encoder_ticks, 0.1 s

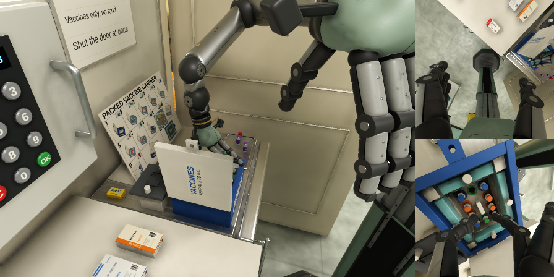R joints 77 70 -104 106 -64 3 -5, 390 -354 132, -13 22 -97, -60 76 26, 23, tips 0 -21 145, 23 102 130, 0 20 147, -23 102 129. L joints 133 23 -96 114 -84 41 -88, 406 61 526, 0 0 -100, 0 -100 0, 126, tips 0 76 145, 23 -74 147, 0 -74 147, -23 -74 147. Torso joints 933. Base. Camera 595 230 665, -26 -78 -57, -95 31 1
2919,2848,862,3254,1315,2084,1997,23,0,-21,145,23,102,130,0,20,147,-23,102,129,3561,2311,960,3350,1094,2511,1042,126,0,76,145,23,-74,147,0,-74,147,-23,-74,147,933,0,0,2048

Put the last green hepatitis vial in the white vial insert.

2921,2924,848,3282,1292,2059,1847,24,0,-22,145,23,103,130,0,20,147,-23,102,129,3561,2310,959,3349,1094,2510,1041,126,0,76,145,23,-74,147,0,-74,147,-23,-74,147,933,0,0,2048
